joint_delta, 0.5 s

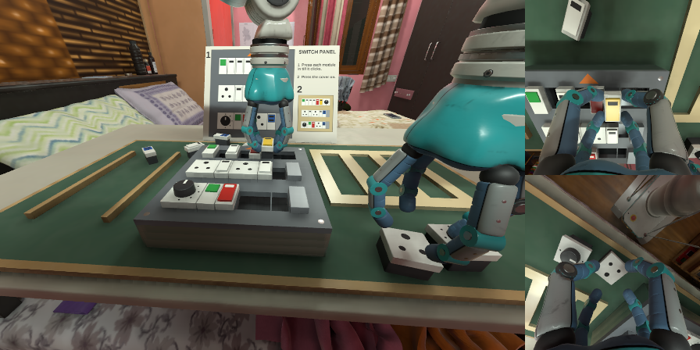R joints 88 44 -83 123 87 -79 8, 339 -100 73, 1 1 -100, 1 100 1, 50, tips 0 -32 123, 31 0 123, 0 31 123, -31 0 123. L joints 101 35 -99 83 -74 70 29, 501 95 81, -1 0 -100, 82 -57 -1, 34, tips 0 24 123, 23 0 122, 0 -23 122, -24 0 123. Torso joints 392. Camera 165 22 208, 84 21 -50, 24 -97 0

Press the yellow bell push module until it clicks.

Rt500501500i500500500m500500500r500500500 L516509510505513518499493t500494500i495500501m500505501r506500500
